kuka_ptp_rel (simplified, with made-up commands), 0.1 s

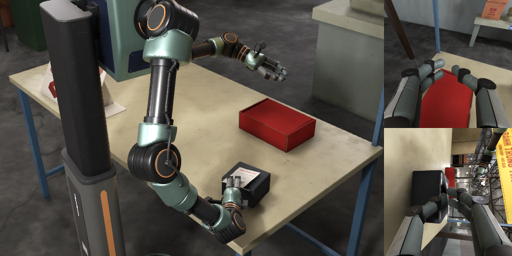R joints -34 25 73 139 -65 -141, 259 -244 93, 63 76 -14, 9 11 99, 0, tips 0 -8 145, 12 5 146, -12 7 146. L joints 27 -3 62 63 -61 11, 664 26 242, 46 -80 -38, -87 -50 0, 12, tips 0 15 145, 12 -14 147, -12 -14 147. Torso joints 872. Base. Camera -471 -1220 1048, 44 73 -52, 85 -53 -3

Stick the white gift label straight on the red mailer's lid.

R: PTP_REL {A1 -2.44, A2 1.85, A3 3.63, A4 1.57, A5 1.89, A6 0.46}
L: GRIP(12.0)
